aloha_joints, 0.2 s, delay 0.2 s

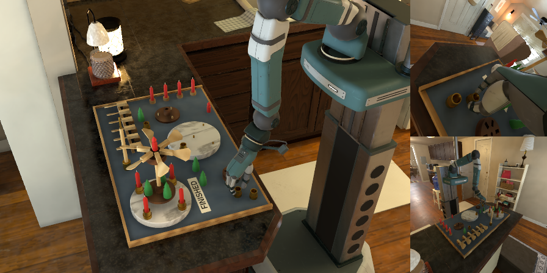R joints -15 57 129 -42 0, 463 122 956, 0 0 -100, 97 26 0, 13, tips 15 27 124, 15 67 126, 7 44 74. Torso joints 885. Base. Camera 955 994 2008, -31 -70 -65, -91 41 -1
[-0.258, 0.995, 2.243, -0.739, -0.001, 0.14, 0.015, 0.027, 0.124, 0.015, 0.067, 0.126, 0.007, 0.044, 0.074, 0.885, 0.000, 0.000, 0.000]

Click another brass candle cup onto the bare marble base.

[-0.259, 1.006, 2.237, -0.743, -0.001, 0.00, 0.015, 0.034, 0.124, 0.016, 0.057, 0.126, 0.007, 0.044, 0.073, 0.885, 0.000, 0.000, 0.000]
